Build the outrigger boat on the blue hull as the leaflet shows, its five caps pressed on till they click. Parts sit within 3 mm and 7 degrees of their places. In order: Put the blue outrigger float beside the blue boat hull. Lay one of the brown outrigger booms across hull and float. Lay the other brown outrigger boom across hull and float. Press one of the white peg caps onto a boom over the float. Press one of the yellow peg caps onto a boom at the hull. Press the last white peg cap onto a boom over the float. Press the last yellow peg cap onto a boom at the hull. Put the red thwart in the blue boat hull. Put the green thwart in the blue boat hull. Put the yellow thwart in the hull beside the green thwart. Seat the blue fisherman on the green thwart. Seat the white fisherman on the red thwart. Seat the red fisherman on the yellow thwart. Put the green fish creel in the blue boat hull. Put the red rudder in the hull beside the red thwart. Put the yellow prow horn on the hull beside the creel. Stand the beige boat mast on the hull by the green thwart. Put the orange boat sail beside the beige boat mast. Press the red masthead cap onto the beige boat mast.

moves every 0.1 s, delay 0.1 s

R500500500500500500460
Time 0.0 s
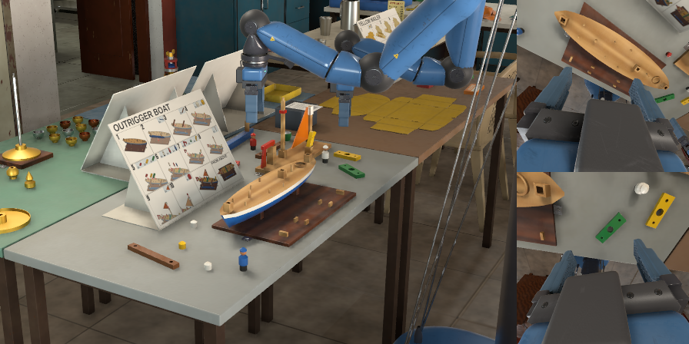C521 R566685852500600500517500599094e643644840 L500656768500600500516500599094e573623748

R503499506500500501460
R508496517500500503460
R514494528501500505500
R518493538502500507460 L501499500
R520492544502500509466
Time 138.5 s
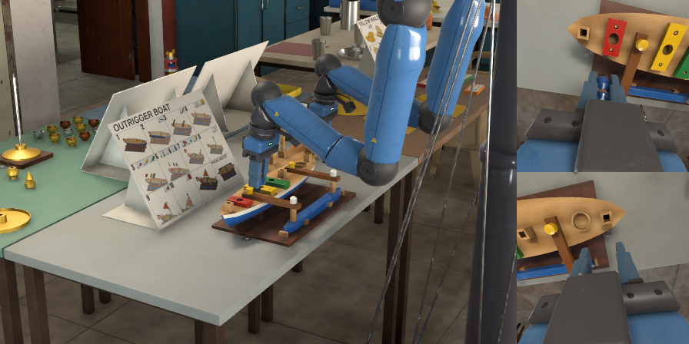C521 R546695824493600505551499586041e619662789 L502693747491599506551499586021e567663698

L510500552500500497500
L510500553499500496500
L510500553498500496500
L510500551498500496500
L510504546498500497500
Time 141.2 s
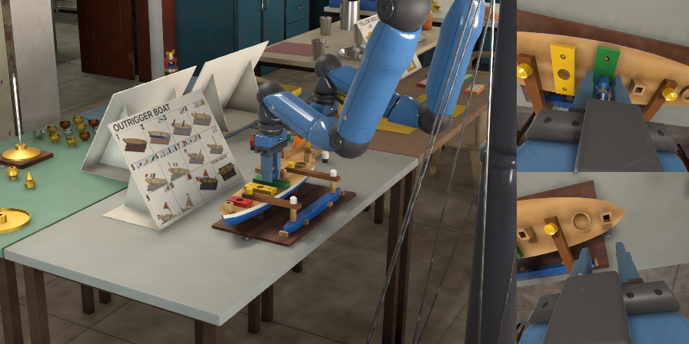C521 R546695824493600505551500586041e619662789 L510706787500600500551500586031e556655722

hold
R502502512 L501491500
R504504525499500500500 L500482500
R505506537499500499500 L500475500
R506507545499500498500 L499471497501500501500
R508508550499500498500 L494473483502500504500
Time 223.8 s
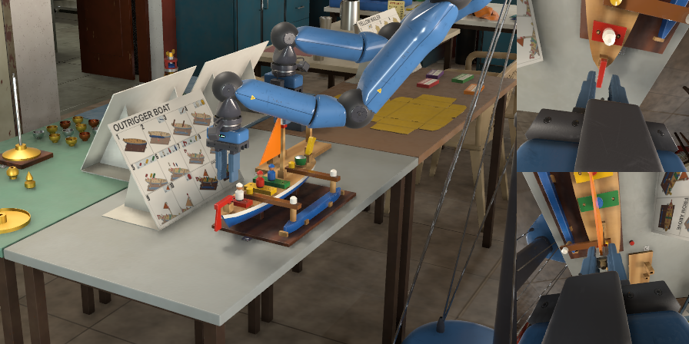C521 R518670799498600498414500550018e595617824 L483688740499600498586500449024e561646749

R498500496505500497512
R499500497503500499500
hold
hold
hold
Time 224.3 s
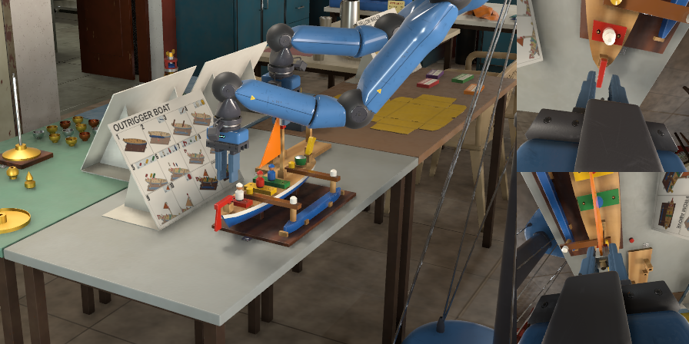C521 R518670798502600503414500550030e593612821 L483689739499600498586500449024e561646749

hold
hold
hold
R500481499 L502498492500492500500
R500463502499501500504 L504496484501484499500
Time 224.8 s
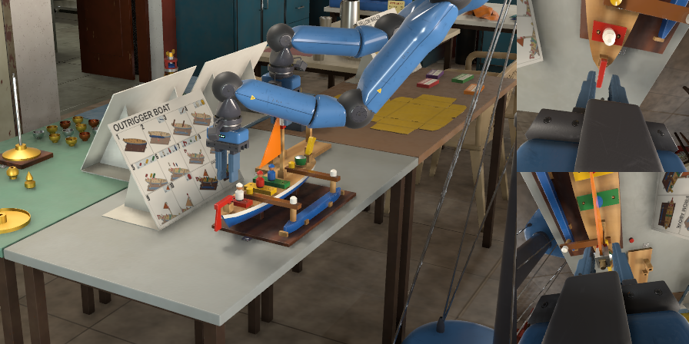C521 R517667798501600503414500550030e593611821 L483688738499600497588500453024e561646748

R498464514496503503500 L504496482501482499500
R495478528492505505500 L504496482501482500500
R493500536489506506500 L504496484501481500500
R492519539488507507500 L503496486501481500500
R493531536487507509496 L502496486501482500500
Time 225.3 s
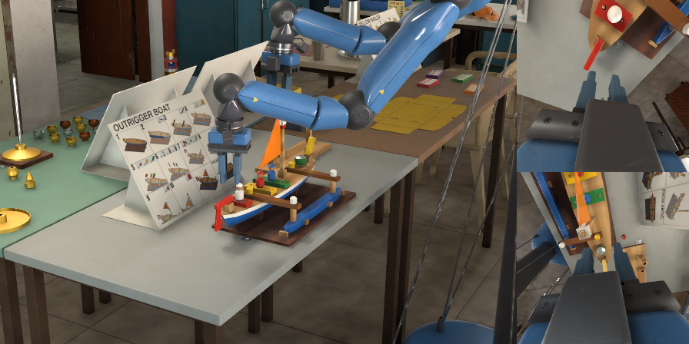C521 R515660812491599488419500558034e596622833 L485686729500600500599500487024e561645744

R493536531487507509500 L503496485501482500500
R493538527488508509500 L503496485502482500500
R493536525489507510500 L503497485502482500500
R494534524491506509500 L503497485501481500500
R495530522493506507504 L503497486501481501500
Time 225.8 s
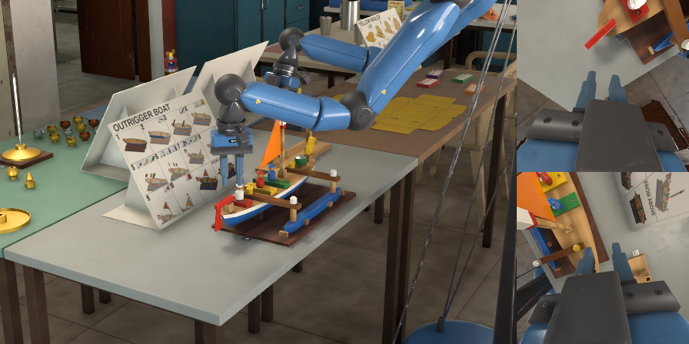C521 R511680828471591469427500569030e607637846 L486685720500600503597499523024e561644739

R497523517494504506500 L503497486501482501500
R498517512496502504500 L503497486501482500500
R499509507 L503496485501481500500
R499502502500501501500 L503497484501481501500
L503497484501482501500
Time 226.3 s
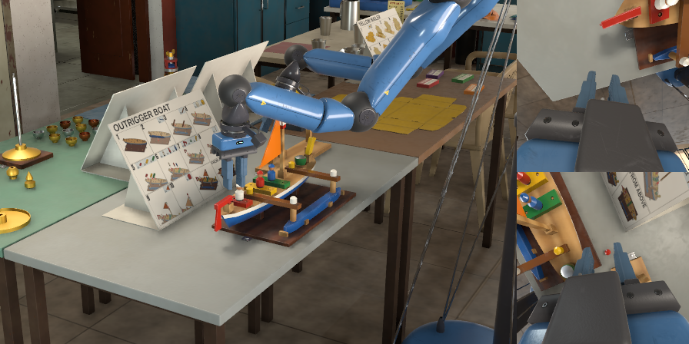C521 R509688834464587465430500572034e610640850 L487683712497600504583500556024e562644735

L503496484501482501500
L503496484501482501500
R501500500 L503496483501482501500
L503496483501482501500
L503496483500484501500
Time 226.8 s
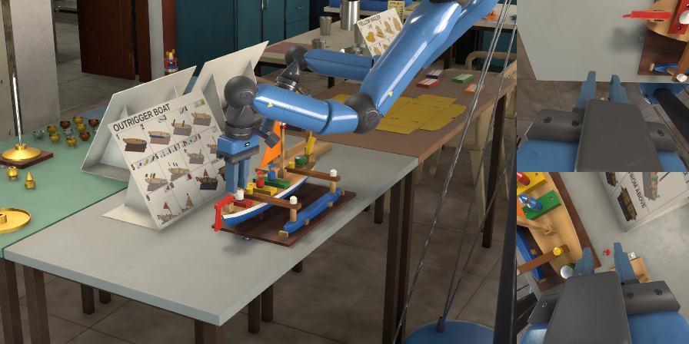C521 R510688834464587466431500572034e611641850 L489681703494600505558500581024e563644731

L502497490500491501500
L501499497
hold
hold
R500500500 L500500500
R500504500e500505500 L500504500e499504500
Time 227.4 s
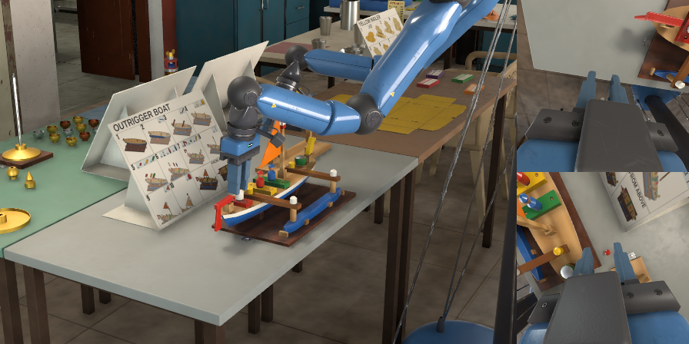C521 R510688834464587466431500572034e611641850 L489680701493600505552500586024e564643730

R500512500e500513500 L500512500e499513500
R500520500e500519500 L500520500e500519500
R500525500e500520500 L500525500e501521500
R500524500e500520500 L500524500e501520500
R500521500e500520500 L501521500e500520500
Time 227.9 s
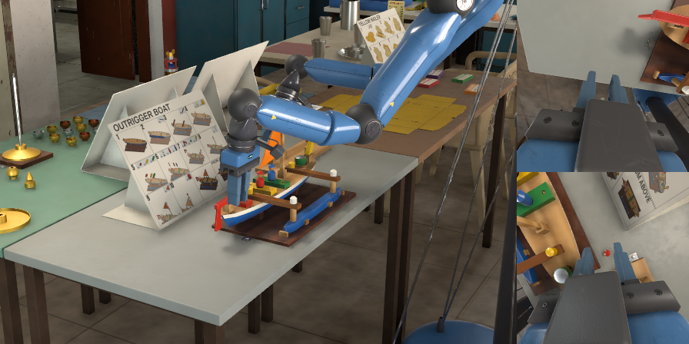C521 R510698834464587466431500572034e611650850 L489690700493600505552500586024e564653730

R501518500e500520500 L501518500e500520500
R501514500e500520500 L501514500e499519499
Re500514500 L500507500e498512499
R500501500
hold
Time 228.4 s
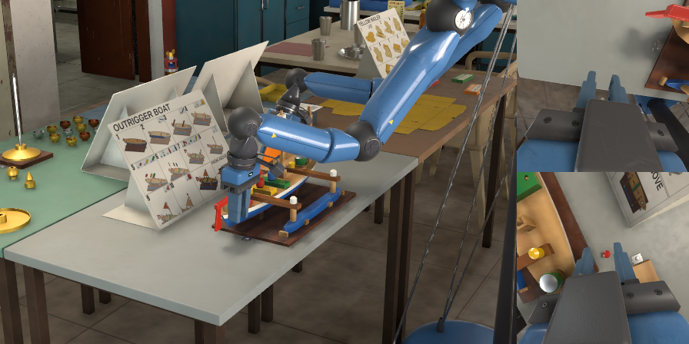C521 R510705834464587466431500572034e611658850 L489698700493600505552500586024e564661730

hold
hold
R500508500
R500516500
R500517500
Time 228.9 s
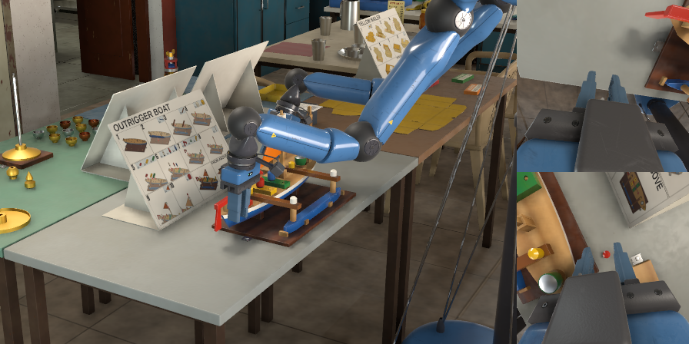C521 R510708834464587466431500572034e611658850 L489698700493600505552500586024e564661730

R500514501500499500500
R500508501
hold
R500500500
hold
R500502500
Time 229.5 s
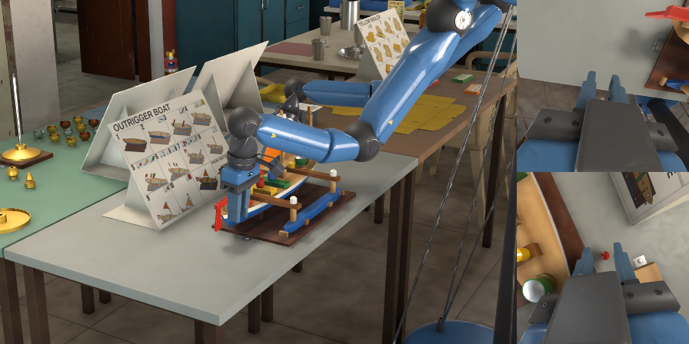C521 R509713834464587465430500571034e610657850 L489698700493600505552500586024e564661730

R500513499
R500524499499501500500
R500527500
R500522500
R500512500
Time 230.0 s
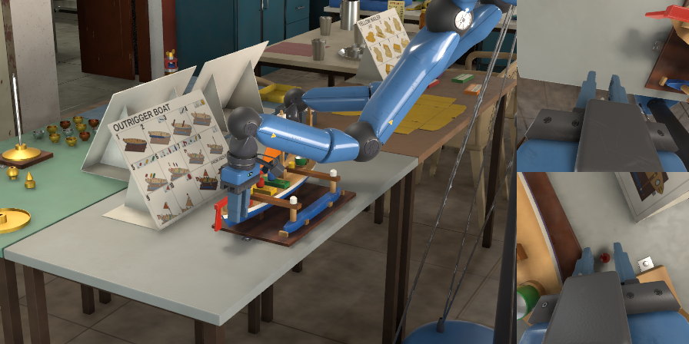C521 R509722833464586465431501572034e609656850 L489698700493600505552500586024e564661730

R501504500
hold
R500500500501500500474
R500499500
hold
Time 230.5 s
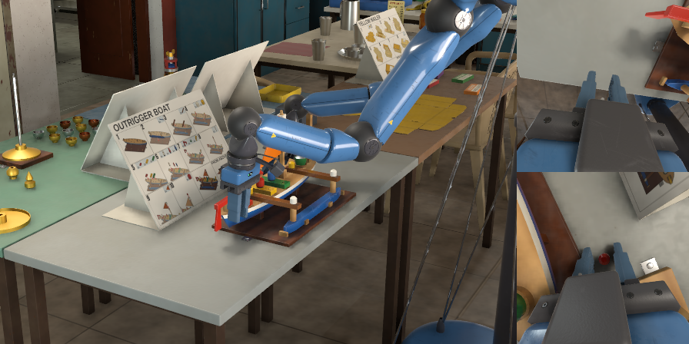C521 R509725833464587465431500572034e608656850 L489698700493600505552500586024e564661730

hold
hold
hold
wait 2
R500490500
R500478500
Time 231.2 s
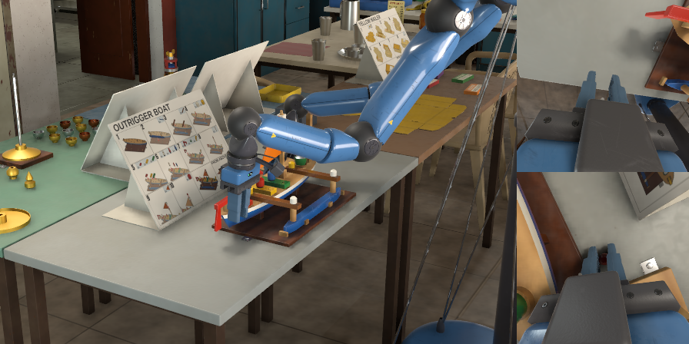C521 R509724833464587465431500572017e609656850 L489698700493600505552500586024e564661730

R500467500500502500500
R500459500500503500500
R500453500500503500500
R500451499500504500500
R500451497501504499500
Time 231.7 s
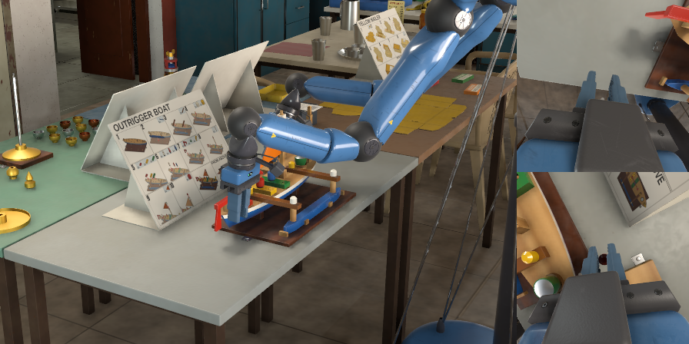C521 R509703834462587467434499575017e611658849 L489698700493600505552500586024e564661730

R501452493501504499500
R502453487500504500500
R503454481500505500500
R504457475501505499500
R505460471501504499500
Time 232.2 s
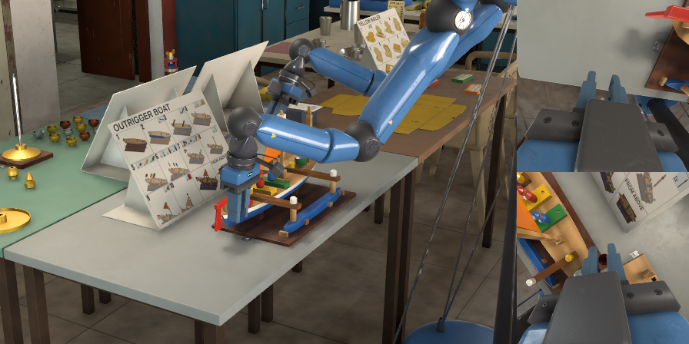C521 R510679828460587471440499580017e609656846 L489698700493600505552500586024e564661730

R505464468500504500500
R506467465500504500500
R507468463501504499500
R507469464501504499500
R506474466500503500500
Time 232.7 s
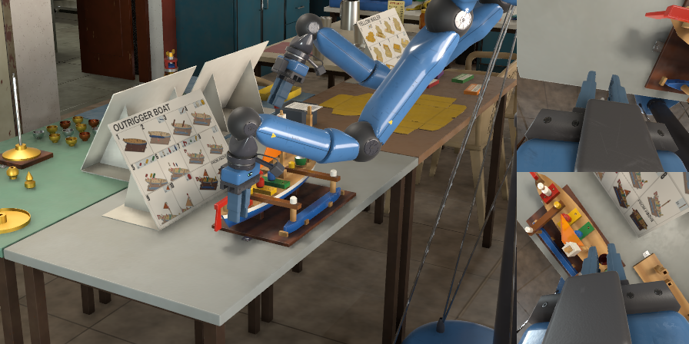C521 R513658808459588477448498585017e603649833 L489698700493600504552500586024e564661730

R506483470500502500500
R504498481
R501511492500501500500
R500510498
hold
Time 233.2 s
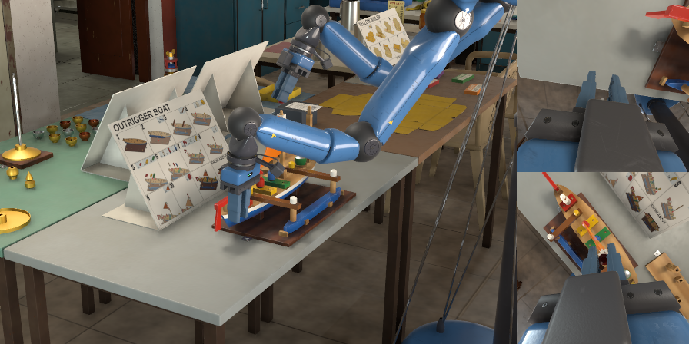C521 R515655797458588478451498587017e604648828 L489698700493600505552500586024e564661730

hold
R501500500
R500501500
R500505499
R500508499
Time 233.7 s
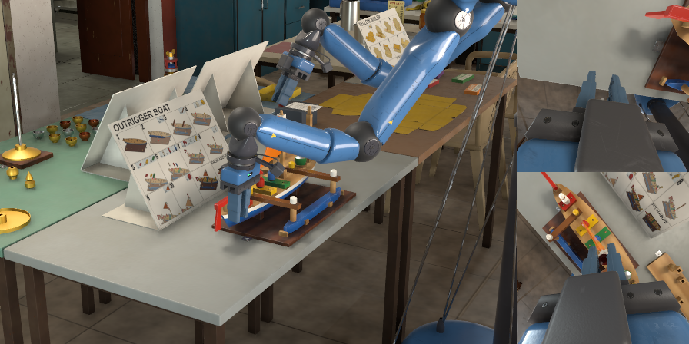C521 R515656797458588478451498587017e604648828 L489698700493600505552500586024e564661730

R500509499
R500508500
R500507500
R500506500
hold
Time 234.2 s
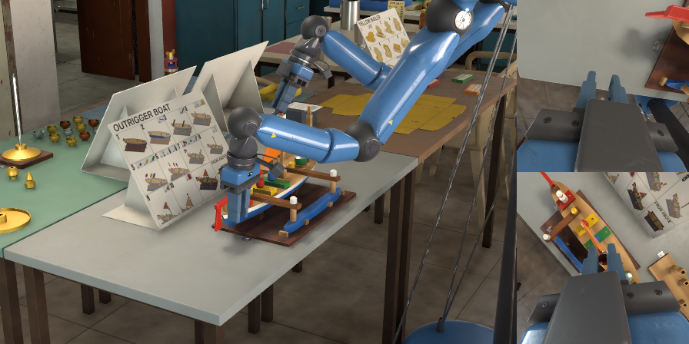C521 R515661796458588478451498587017e606650828 L489698700493600505552500586024e564661730

hold
R500504500
R499507500
R500507500
hold
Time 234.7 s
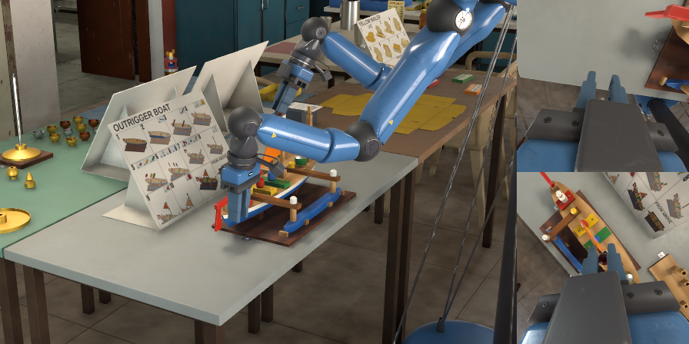C521 R515661796457588478451498587017e606650828 L490697700492600505552500586024e564661730

hold
hold
R500502500
R501498501
hold
R500497500 L500499500
